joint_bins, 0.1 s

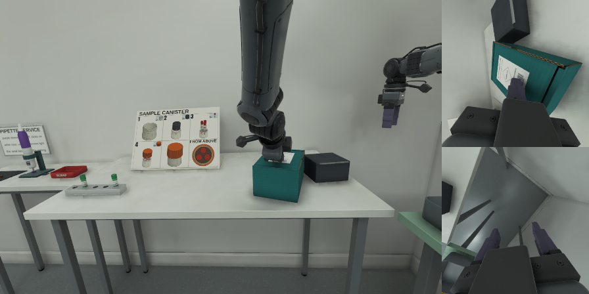R joints -17 -7 22 106 -6 -87 -31, 303 -351 172, 0 0 -100, 24 -97 0, 70. L joints -8 42 -43 87 -13 1 -71, 346 170 121, 48 -60 -64, -40 50 -77, 0. Torso joints 698. Base. Camera -151 601 330, 88 -40 -25, -43 -90 -6

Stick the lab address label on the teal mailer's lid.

128 128 128 128 128 128 128 190 128 128 128 128 128 128 128 0 128 128 128 128
